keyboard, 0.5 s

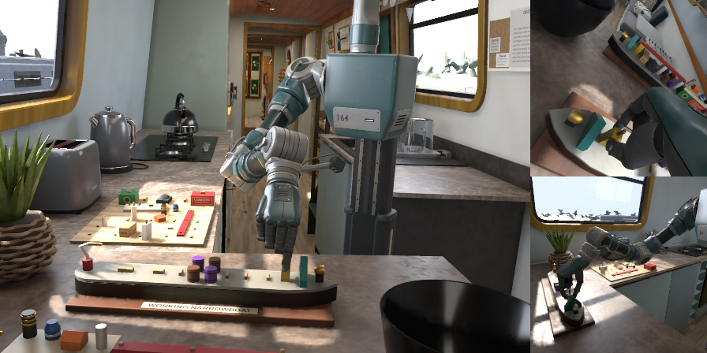R 49 332 811, -1 100 -5, -7 -5 -100, 5, tips 16 34 124, 15 62 125, 7 45 63, -10 43 56, -22 42 51. Base. Camera 419, 1 21 98, 100 -4 0

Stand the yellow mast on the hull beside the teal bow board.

> a1 r20 w2 z17 thumb 0 -14 0 index 0 12 0 middle 1 -1 3 ring 1 -1 3 little 0 -1 3
